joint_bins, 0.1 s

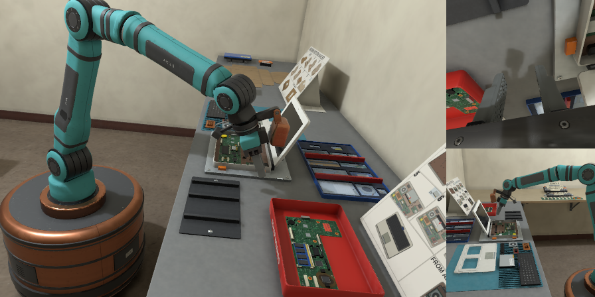R joints -39 14 92 16 53 -38, 664 547 53, 14 39 -91, -93 35 1, 36. Camera 1367 155 478, -84 33 -43, 32 94 9

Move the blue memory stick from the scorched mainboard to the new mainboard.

132 134 119 129 132 125 84
